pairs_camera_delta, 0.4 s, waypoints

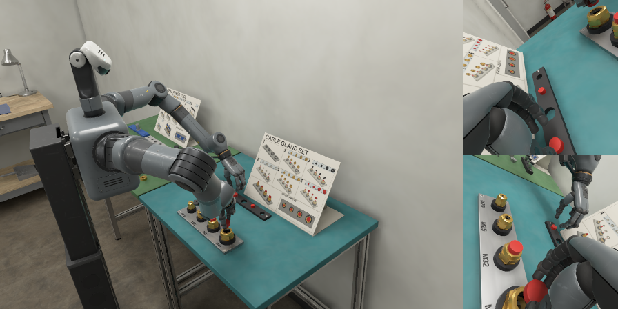R -26 250 1413, 8 89 45, 9 -46 89, 28, tips 17 24 123, 25 69 125, 6 68 125, -13 42 57. L 13 146 1701, 9 89 45, -72 -26 65, 29, tips 17 -25 124, 26 -70 124, 6 -69 124, -13 -41 66. Base. Camera 959, -9 -89 -45

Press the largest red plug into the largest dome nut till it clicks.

R: position x=+3 y=+18 z=+7 rotation rx=+0.7 ry=-0.2 rz=+0.1 grip=-15 thumb thumb_x=+2 thumb_y=+15 thumb_z=-3 index index_x=-1 index_y=-7 index_z=-1 middle middle_x=+0 middle_y=-7 middle_z=-2 ring ring_x=+0 ring_y=-1 ring_z=+0 | L: position x=+3 y=+26 z=+13 rotation rx=+0.0 ry=+0.0 rz=-0.1 grip=-11 thumb thumb_x=+1 thumb_y=-6 thumb_z=-2 index index_x=+0 index_y=+2 index_z=-1 middle middle_x=+0 middle_y=+2 middle_z=-1 ring ring_x=+0 ring_y=+0 ring_z=-1 | base forward=+0 left=+0 turn_left=+0.0
